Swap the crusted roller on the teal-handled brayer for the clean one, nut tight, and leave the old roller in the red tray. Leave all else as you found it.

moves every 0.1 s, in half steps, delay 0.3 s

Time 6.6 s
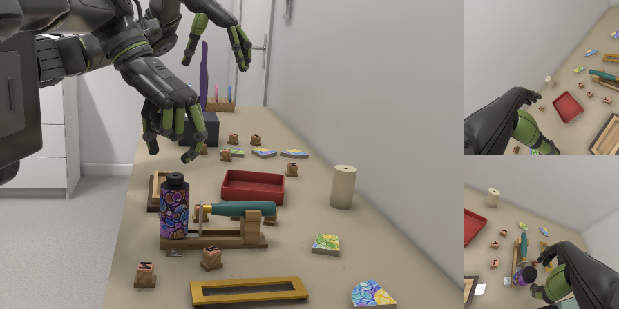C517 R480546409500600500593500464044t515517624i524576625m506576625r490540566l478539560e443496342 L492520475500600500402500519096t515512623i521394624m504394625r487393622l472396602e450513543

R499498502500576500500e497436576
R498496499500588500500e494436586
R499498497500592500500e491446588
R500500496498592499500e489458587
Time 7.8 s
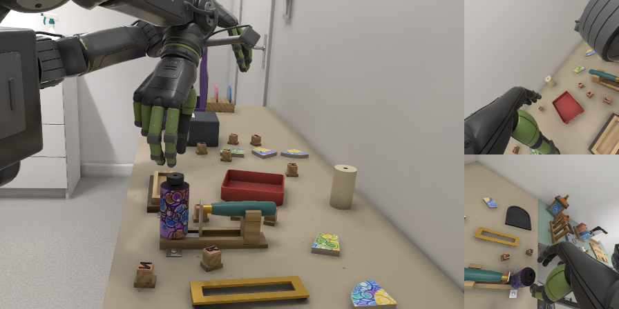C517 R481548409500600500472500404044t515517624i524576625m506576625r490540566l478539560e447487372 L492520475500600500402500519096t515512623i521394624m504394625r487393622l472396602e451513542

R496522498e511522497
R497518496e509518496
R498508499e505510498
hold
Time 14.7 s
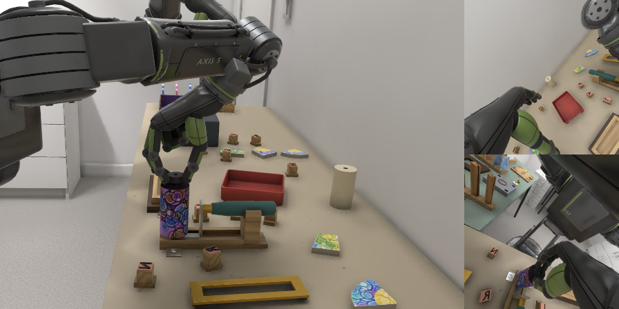C517 R482556409500600500401500486017t515531624i524561625m506564625r490543556l478542551e454505365 L492520476500600500402500519096t515512623i521394624m504394625r487393622l472396602e450513543

hold
R497502501498502499500t499517494i498492497m500489496
R497502501498508499500t500507498i499497499m500495499
R498502499500526500500t500499500i500501500m500501500
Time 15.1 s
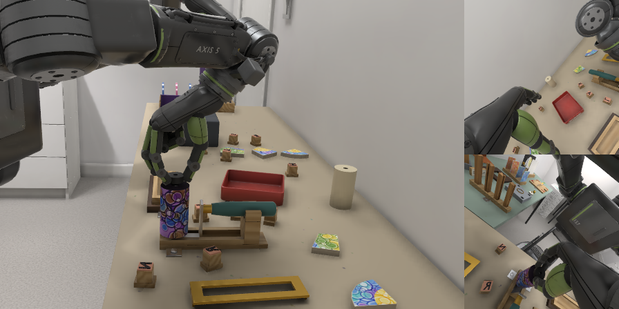C517 R482556408500600500402500480017t515531624i524561625m506564625r490543556l478542551e454504366 L492520475500600500402500519096t515512623i521394624m504394625r487393622l472396602e450513542

R499502497501548498500t500498500i500503500m500503500e495500472
R500502496501576498500t500496500i500505500m500505500
R499502497500600500500t501493500i500509500m500506500r500499504l501498502
R497500496500610500500i500509500m500506499r500499503l501498503
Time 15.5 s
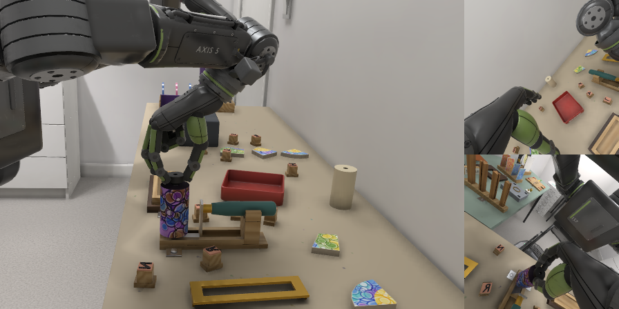C517 R482556409500600500400500493020t514529624i524562625m506565625r490543556l478542551e453504362 L492520476500600500402500519096t515512623i521394624m504394625r487393622l472396602e450513543

R496496498500612500500t500497501i500505501m500503500r500498507l501498506e463512400
R496494498503612499500m501500500r500499504 L496496498500500500500
R496496498503612499500i500499500e441482411
R496496498501612498500r500500502l500500502
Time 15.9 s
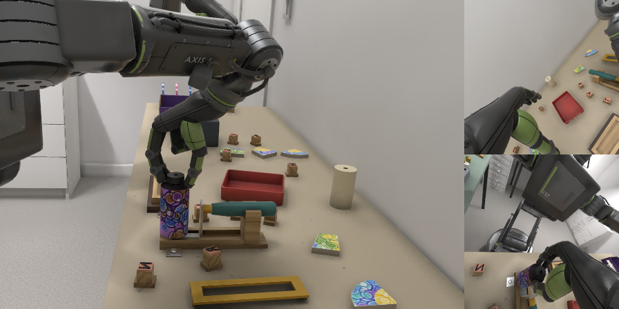C517 R482557408500600499421501561035t515522624i524572625m506572625r490542559l479540553e448505344 L492520475500600500402500519096t515512623i521394624m504394625r487393622l472396602e450513543

R498496499501610498500r500500502l500500502e433444448 L497498501
R498496499501606498500r500500502
R498496499501600498500r500500502e440402506
R497496501501594498500l500500501
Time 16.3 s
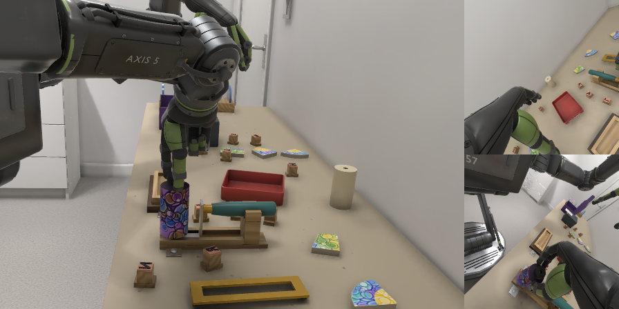C517 R482556408500600499492501600034t515522625i524571625m507572625r490541563l479539558e435498329 L492520475500600500402500519096t515512623i521394624m504394625r487393622l472396602e450513543

R496496503503588499500e442358603
R496494503503580499500
R499492497501564498500e451402635
R499494497500548500500e473450588
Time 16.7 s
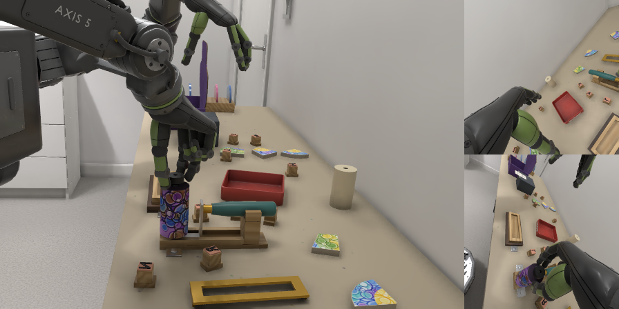C517 R481557408499600499560501580034t515522625i524571625m507571625r490541565l478539559e423473339 L492520475500600500402500519096t515512623i521394624m504394625r487393622l472396602e450513543

R499498497500540500500e486476554
R499500497500538500500e490484544
R500498500500538500500e490486547
R499496502500546500500e493488546
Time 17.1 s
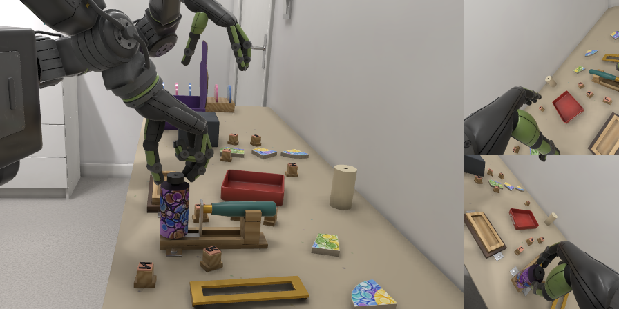C517 R481556409499600500589501546034t515522625i524571625m507571625r490541566l478539560e415459360 L491520476500600500402500519096t515512623i521394624m504394625r487393622l472396602e450513543

R499498502500572500500e507498538
R500498500501596498500e526512528
R500500500501608498500e548526521
R498500499502612501500e567540518
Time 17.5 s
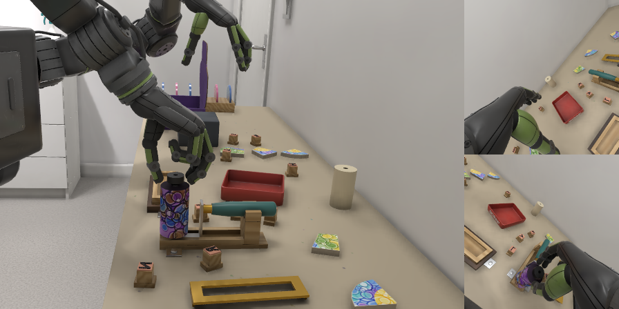C517 R481556408499600499599501514034t515522625i524571625m507571625r490541566l478539560e414457369 L492520476500600500402500519096t515512623i521394624m504394625r487393622l472396602e450513543

R498500499502612501500e581554514
R498500499500612500500e587568511
R498502499500612500500e589582508
R498502499502612501500e583592502
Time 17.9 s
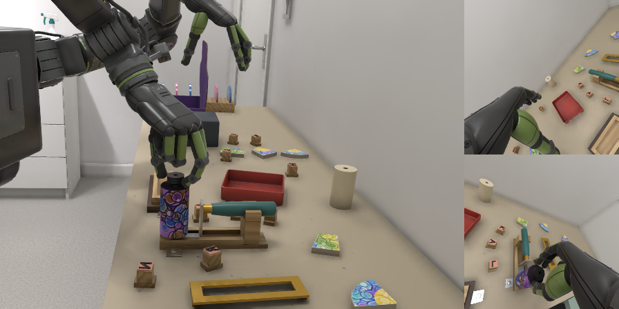C517 R482556409500600500579500439034t515522625i524571625m507571625r490541566l478539560e427465373 L492520476500600500402500519096t515512623i521394624m504394625r487393622l472396602e450513542

R498502499501612503500e577600496
R497500496501600503500e563596493
R497500496499560502500
R497502496500522500500
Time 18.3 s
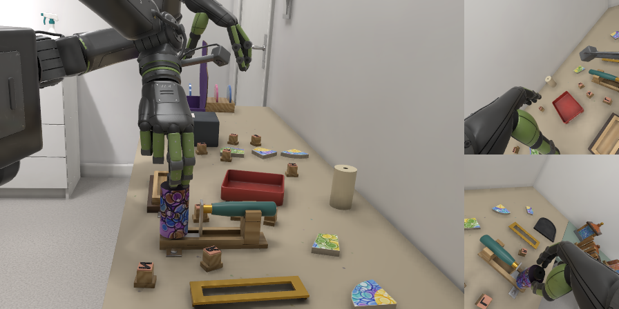C517 R482556409501600500509500400034t515522625i524571625m507571625r490541566l478539560e445483373 L492520476500600500402500519096t515512623i521394624m504394625r487393622l472396602e451513542

hold
hold
Rt500507499i500496500m500495500e507512495
hold
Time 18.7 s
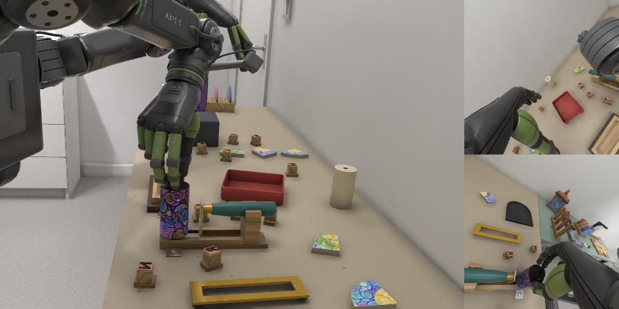C517 R482556409500600500471500404034t515522625i524571625m507571625r490541566l478539560e449490373 L492520476500600500402500519096t515512623i521394624m504394625r487393622l472396602e450513542

R499498497500502500500t500506500i500496500m500495500e508518493
Rt500504500i500496500m500495500e507518495
R496498498500502500500t500501500i500496500
R498498499500498500500i500498500m500499500e504510497
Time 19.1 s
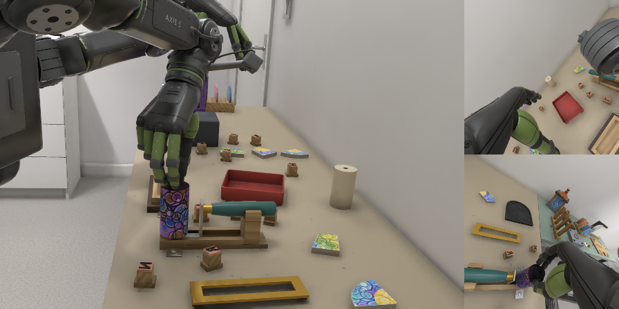C517 R482556409500600500472500404025t515528624i524568625m507567625r490541566l478539560e450493372 L492520475500600500402500519096t515512623i521394624m504394625r487393622l472396602e450513542

R498498499500474500500t502513496i499496498m499495497r500500499l501500499e496490495
R498498499502444501500t503526491i498490497m499489495r500500497l501500497e478456499
R496498498500416500500t503531488i498487496m499486494e463434493
R496498498500398500500t502529488i498485495r500500497l501500497
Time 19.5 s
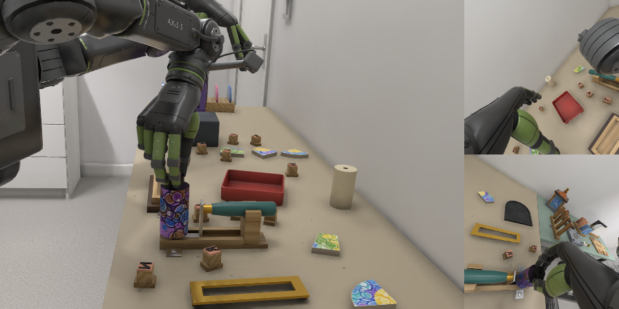C517 R482556409500600500473500404022t515528624i524565625m507565626r490541566l478539560e450494371 L492520476500600500402500519096t515512623i521394624m504394625r487393622l472396602e450513542

R496498498500392500500t502530487i498483494m500485494r500500497l501500498
R497498496502390501500t502528488i498484494m500486494l500500498
R496498498502390501500t501526489i498485495m500487494r500500497l500500498
R496498498500390500500t501524491i498487496m499488495l500500498
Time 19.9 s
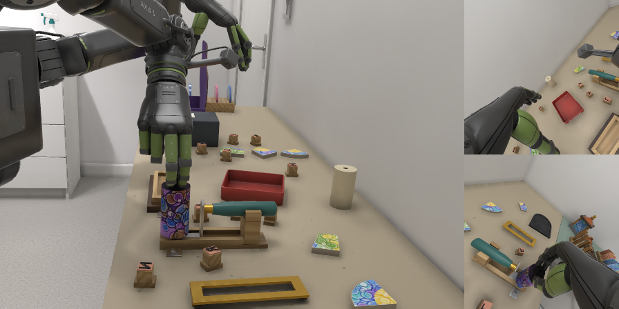C517 R482556409500600500537500407018t516532624i524565625m506564625r490541562l479539556e444484364 L491520476500600500402500519096t515512623i521394624m504394625r487393622l472396602e450513542

R496498498500390500500t500521492i498488497m499490496r500501497l500501498e468524400
R496498498500390500500t500520493i498489497l500501498
R496500498500396500500t500518494i498490497m500491497e464542407
R497500496502402501500t500516495m500492497r499501498l500501499
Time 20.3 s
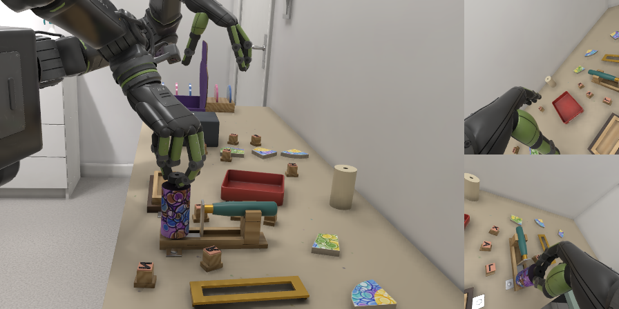C517 R482556409500600500594500465018t516532624i524565625m506564625r490540559l479539554e438487343 L492520475500600500402500519096t515512623i521394624m504394625r487393622l472396602e450513542

R499500497502408501500t499515495i499491497m500493497l500501499
R499500497502416501500r500501499
R499500497502420501500t500517494m500492497r500501499l500501499
R500500500500420500500t501520493i499490497e510568478
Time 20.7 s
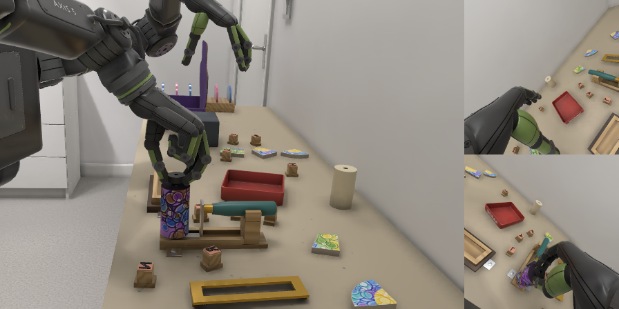C517 R481556408500600499592500539018t515531624i523565625m506564625r490542557l478541552e432497326 L492520475500600500402500519096t515512623i521394624m504394625r487393622l472396602e450513543

R500500500500418500500t501521492i498490497m500490496e525590491
R499500497500414500500t501522492i498489497e536600508
R499502497500406500500
R498502499500398500500t501522492
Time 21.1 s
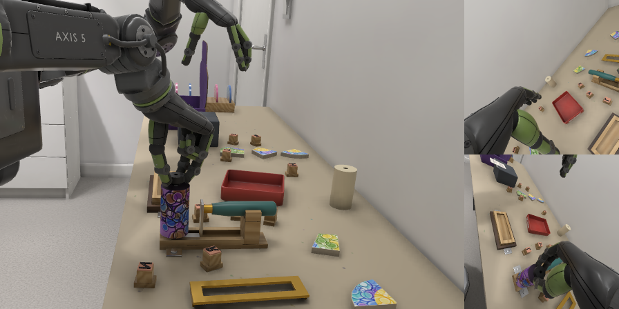C517 R482556409500600500553500585018t514531624i524564625m506564625r490543556l478542551e434511321 L492520475500600500402500519096t515512623i521394624m504394625r487393622l472396602e450513543

R499500502500392500500
R499500502498388499500
R497500501498388499500e557496592
R497500501497388501500
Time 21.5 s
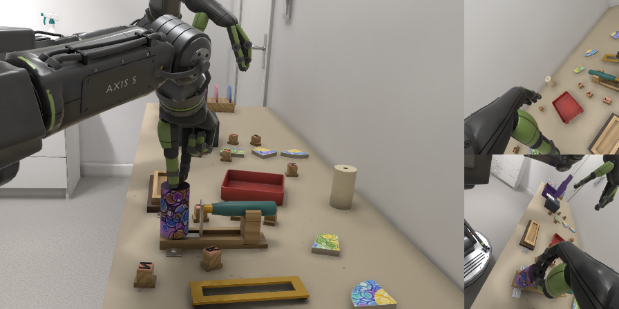C517 R482556408500600500485500599018t514531624i524565625m506564625r490543556l478542551e443524331 L492520475500600500402500519096t515512623i521394624m504394625r487393622l472396602e450513543

R498500499497386501500e538462598
R498500499498388499500t501521493e526434594
R496500498496390498500e512412591
R496498498496400498500e501406587
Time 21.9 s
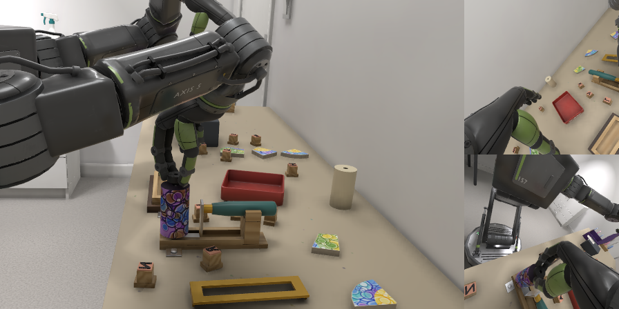C517 R482556409500600501417499556018t514531624i524564625m506564625r490543556l478542551e453521350 L492520476500600500402500519096t515512623i521394624m504394625r487393622l472396602e450513543

R497498496496438498500e494434556
R498498495498476499500t501520493i499490497m500492497
Ri499491497
Rt501519493
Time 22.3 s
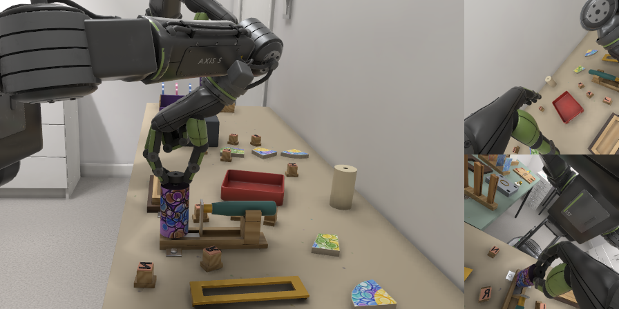C517 R482556409500600501401500485018t514531624i524564625m506563625r490543556l478542551e454504365 L492520476500600500402500519096t515512623i521394624m504394625r487393622l472396602e450513543

Rt501514496i499493498m500494498
R498500499498502499500t500505499i499498500m500498500
R498500499498508499500t500499500i500501500m500501500
R498500499500526500500t500497500i500503500m500503500
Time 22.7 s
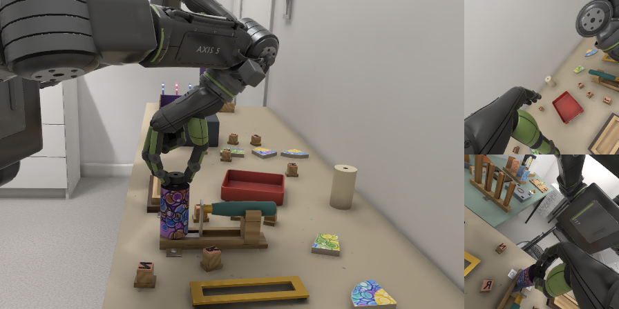C517 R482556409500600501402500480018t514531624i524564625m506564625r490543556l478542551e454504366 L492520475500600500402500519096t515512623i521394624m504394625r487393622l472396602e450513542

R497500496500548500500t500495500i500505500m500505500
R497500496501576498500t501493500i500507500m500506500r500500503l501498503e488494450
R497498496501598498500i500504500r500499503l500499503
R497496496500608500500t501497500r500498507l501498506e473510408
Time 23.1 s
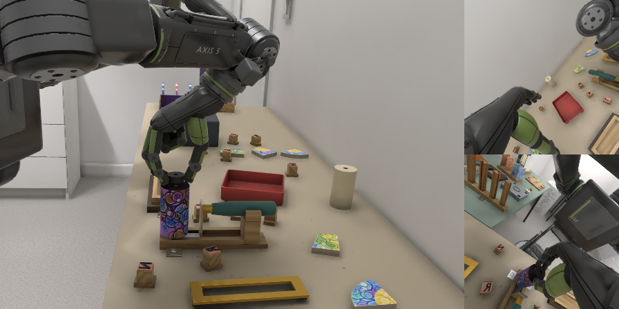C517 R482556409500600500400500494023t514528624i524566625m506566625r490543556l478542551e454505363 L492520476500600500402500519096t515512623i521394624m504394625r487393622l472396602e450513542

R496498498502612501500r500499503l500499504e467524398
R496498498503612499500r500500502e456524396
R496496498501612498500r500500502l500500502
R496496498501612498500
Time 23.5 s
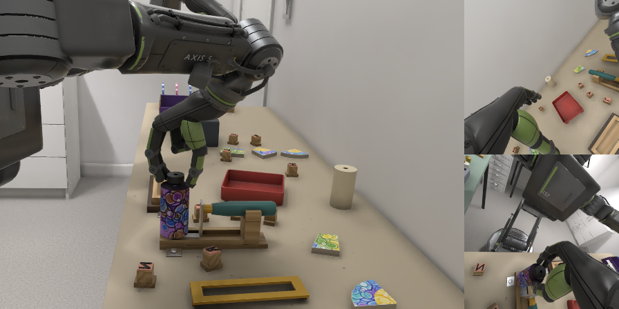C517 R482556408500600499421501561034t515522624i524572625m506571625r490541561l478540555e448506344 L492520475500600500402500519096t515512623i521394624m504394625r487393622l472396602e450513543

R496496498501610498500r500500502e437448445
R497496501501602498500r500500502l501500501
R497496501501592498500r500500502e446414495
R497496501503586499500l501500501
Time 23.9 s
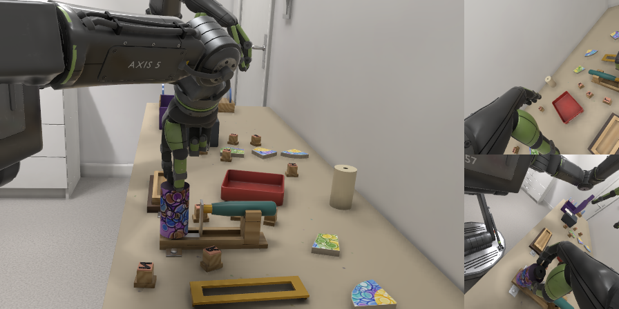C517 R482556408499600499493501600035t515522624i524572625m506571625r490541563l478540558e436501328 L492520475500600500402500519096t515512623i521394624m504394625r487393622l472396602e450513543

R497496501501580498500r500499501
R496496503501574498500e455374596
R497494501500570500500
R498494499502564501500
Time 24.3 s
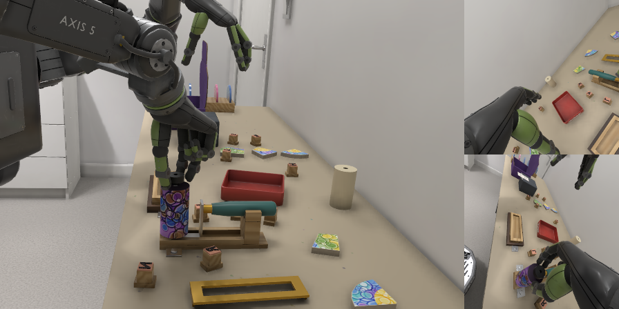C517 R482556408500600500557500582035t515522624i524572625m506571625r490541565l479540559e425481332 L492520475500600500402500519096t515512623i521394624m504394625r487393622l472396602e450513543

R498496499502558501500e461430631
R498498499500556500500e473460599
R499498497500568500500e488480568
R498498499501588498500e510498544
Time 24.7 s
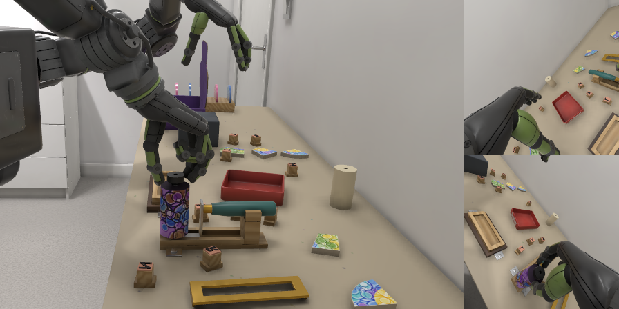C517 R481556409499600500589501545035t515522624i524572625m506571625r490540566l479540559e415459360 L492520476500600500402500519096t515512623i521394624m504394625r487393622l472396602e450513543

R500498500501602498500e534514530
R502498501500610500500e557530522
R499500502502612501500e573546517
R497500501502612501500e582560513
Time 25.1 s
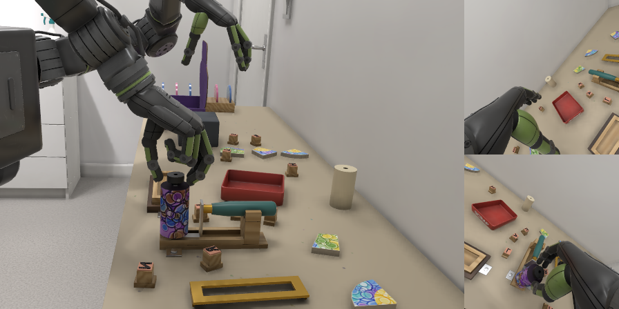C517 R481556408500600500600500490035t515522624i524572625m506571625r490540566l479540559e417458370 L492520475500600500402500519096t515512623i521394624m504394625r487393622l472396602e451513542

R498500499502612501500e588572509
R498502499502612501500e588584505
R496502498501612503500e583596502
R496502498501610503500e575604495
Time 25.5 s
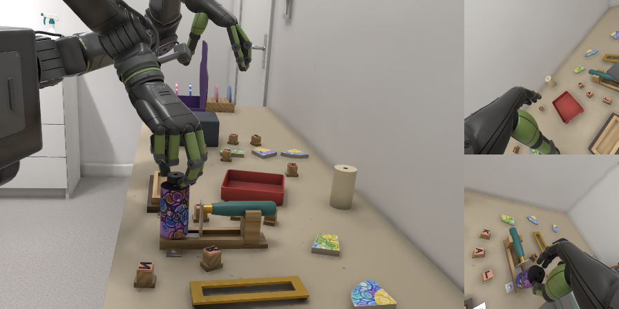C517 R482556409501600500560500420035t515522624i524572625m506571625r490540566l479540559e433470373 L492520476500600500402500519096t515512623i521394624m504394625r487393622l472396602e450513542

R496502498499590502500e556588494
R497502496500548500500
hold
R496498498502502501500
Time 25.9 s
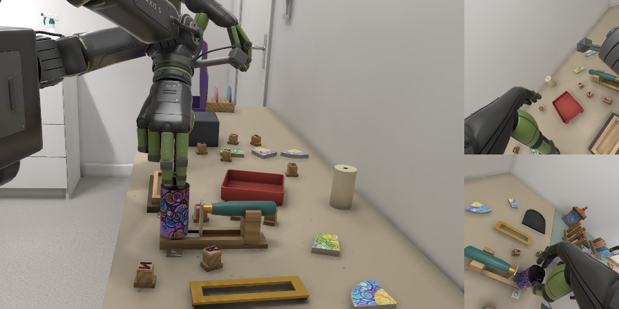C517 R482556409500600500484500401035t515522624i524572625m506571625r490540566l479540559e448489373 L492520476500600500402500519096t515512623i521394624m504394625r487393622l472396602e450513542

hold
hold
Rt500505500i500496500m500495500e505510498
R498498499
